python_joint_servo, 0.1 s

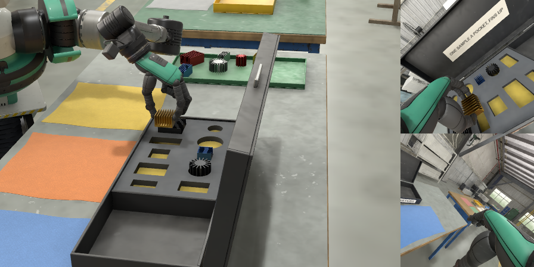R joints 20 111 42 125 87 -68 53, 499 -250 315, 43 0 -90, 90 0 43, 96, tips 15 -12 123, 21 106 124, 4 106 125, -13 107 122, -28 104 102. L joints 104 52 -64 97 50 -114 84, 605 322 129, 0 0 -100, -56 -83 0, 35, tips 15 -22 124, 24 -71 125, 6 -71 125, -10 -43 56, -22 -42 51. Torso joints 119. Base. Camera 1809 -104 719, -82 35 -45, 39 92 -1
right.servo_j([0.347, 1.935, 0.725, 2.190, 1.515, -1.183, 0.921])
right.gripper.move(0.096)
right.move_thumb(0.015, -0.012, 0.123)
right.move_index(0.021, 0.106, 0.124)
right.move_middle(0.004, 0.106, 0.125)
right.move_ring(-0.013, 0.107, 0.122)
right.move_little(-0.028, 0.104, 0.102)
left.servo_j([1.810, 0.905, -1.125, 1.690, 0.868, -1.995, 1.461])
left.gripper.move(0.035)
left.move_thumb(0.015, -0.022, 0.124)
left.move_index(0.024, -0.071, 0.125)
left.move_middle(0.006, -0.071, 0.125)
left.move_ring(-0.010, -0.043, 0.056)
left.move_little(-0.022, -0.042, 0.051)
torso.move(0.119)
base.move(0.000, 0.000, 0.000)

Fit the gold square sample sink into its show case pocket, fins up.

right.servo_j([0.348, 1.935, 0.727, 2.189, 1.517, -1.184, 0.921])
left.servo_j([1.813, 0.801, -1.159, 1.594, 0.826, -1.968, 1.492])
left.gripper.move(0.020)
left.move_thumb(0.017, -0.044, 0.118)
left.move_index(0.023, -0.059, 0.122)
left.move_middle(0.006, -0.061, 0.121)
